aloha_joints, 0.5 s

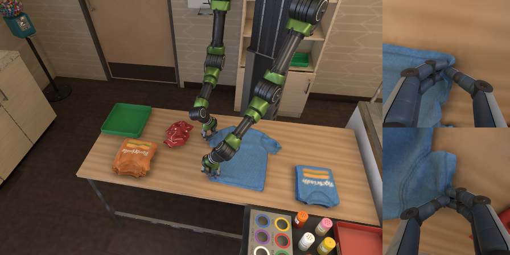R joints -21 9 67 29 -101 49, 414 -44 16, 2 -2 -100, 87 -49 3, 0, tips 0 -3 140, 12 5 144, -12 5 143. L joints -4 27 40 42 -52 100, 616 128 17, -1 2 -100, 48 -88 -2, 0, tips 0 5 141, 12 -7 144, -12 -6 144. Torso joints 787. Base. Camera 1204 587 1190, -49 -48 -73, -65 75 -6
[-0.071, 0.471, 0.697, 0.732, -0.905, 1.748, 0.00, 0.000, 0.005, 0.141, 0.012, -0.007, 0.144, -0.012, -0.006, 0.144, -0.359, 0.150, 1.170, 0.505, -1.764, 0.860, 0.00, 0.000, -0.003, 0.140, 0.012, 0.005, 0.144, -0.012, 0.005, 0.143, 0.787, 0.000, 0.000, 0.000]

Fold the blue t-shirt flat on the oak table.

[-0.070, 0.434, 0.806, 0.717, -0.955, 1.793, 0.00, 0.000, -0.015, 0.128, 0.012, 0.011, 0.136, -0.012, 0.011, 0.135, -0.326, 0.118, 1.253, 0.525, -1.825, 0.881, 0.00, 0.000, 0.014, 0.129, 0.012, -0.012, 0.135, -0.012, -0.011, 0.135, 0.787, 0.000, 0.000, 0.000]
